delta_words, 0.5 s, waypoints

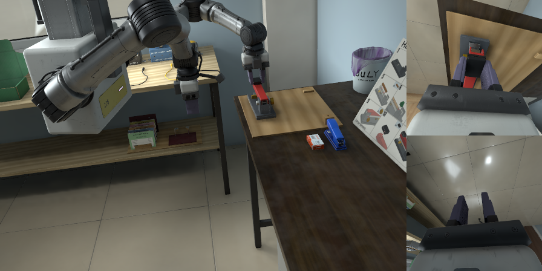R -100 543 1256, 0 100 0, 5 0 -100, 30. L 135 575 1534, 0 100 -1, 100 0 6, 31. Base. Camera 669, -6 46 89, 99 12 0

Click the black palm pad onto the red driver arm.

R right 0 L left 1 up 1 ccw 1 open 15 B500500500
